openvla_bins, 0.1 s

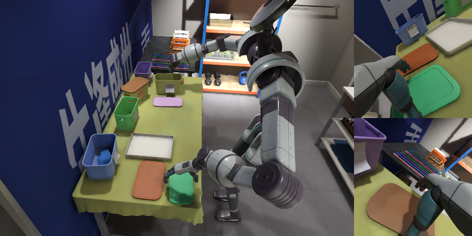R -54 -400 2211, -2 76 65, -6 -65 76, 119, tips 22 -25 145, 29 141 147, 6 141 148. L 24 344 1289, -5 78 63, 100 5 3, 119, tips 21 25 146, 30 -141 147, 6 -141 148. Base. Camera 1125, 2 -78 -63

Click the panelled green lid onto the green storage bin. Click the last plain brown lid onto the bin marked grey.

128 128 129 128 128 128 255 128 128 128 128 128 128 128 128 128 128 129 129 128 128 128 255 128 128 128 128 128 128 128 128 128 128 128 128
